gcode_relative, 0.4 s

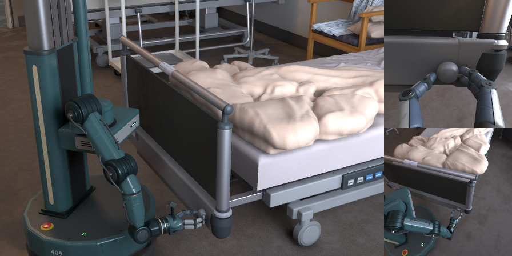R 481 -67 332, 71 71 0, 70 -71 7, 40, tips 0 -28 123, 10 26 123, -10 27 123. Camera 976 -1602 1391, -29 87 -41, 95 32 0

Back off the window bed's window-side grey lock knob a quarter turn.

G91 G1 X3.3 Y3.0 Z-0.2 A0.0 B0.0 C0.0 S18.1
M100 (thumb) 0.0 8.3 -2.5
M100 (index) 0.0 -6.3 -1.7
M100 (middle) 0.0 -4.4 -1.0
